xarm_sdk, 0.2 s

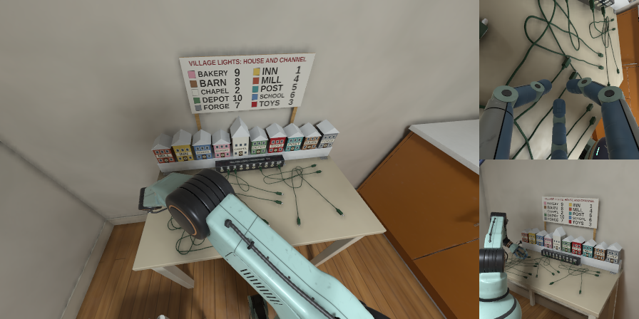R 453 269 862, 25 -77 -58, -68 -57 46, 23, tips 0 -20 146, 17 10 146, -17 10 146. Base. Camera 54 199 1503, 69 -10 -71, -14 -99 0
arm.set_servo_cartesian([453.5, 268.9, 862.0, 141.8, -42.1, -22.3])
arm.set_gripper_position(139)
arm.move_thumb(0.0, -19.8, 146.4)
arm.move_index(17.2, 9.6, 146.1)
arm.move_middle(-16.7, 9.8, 146.4)
base.move(0.0, 0.0, 0.0)

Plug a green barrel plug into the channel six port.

arm.set_servo_cartesian([462.6, 253.7, 879.1, 142.9, -42.3, -29.3])
arm.set_gripper_position(138)
arm.move_thumb(0.0, -19.2, 146.6)
arm.move_index(16.9, 9.2, 146.5)
arm.move_middle(-16.6, 9.8, 146.3)
